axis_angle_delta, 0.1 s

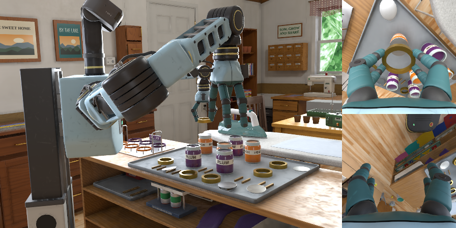R 368 -330 315, 0 0 -100, 0 100 0, 112, tips 19 -66 131, 19 66 131, -19 66 131, -19 -66 131. L 528 496 182, 0 0 -100, 95 -33 1, 53, tips 19 34 130, 19 -35 131, -19 -37 131, -19 36 131. Base. Camera 112 -1116 445, 15 98 -14, 99 -16 -4

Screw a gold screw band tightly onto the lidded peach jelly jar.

right position: 0.0 0.0 0.0; rotation: -0.08 -1.00 0.05 0.1; thumb: 0.0 0.0 0.0; index: 0.0 0.0 0.0; middle: 0.0 0.0 0.0; ring: 0.0 0.0 0.0
left position: 0.1 0.0 -1.5; gripper: 3.8; thumb: -0.1 -2.7 -0.8; index: 0.0 4.1 -1.6; middle: 0.0 4.3 -1.6; ring: 0.0 -4.2 -1.6
base: 0.0 0.0 0.0
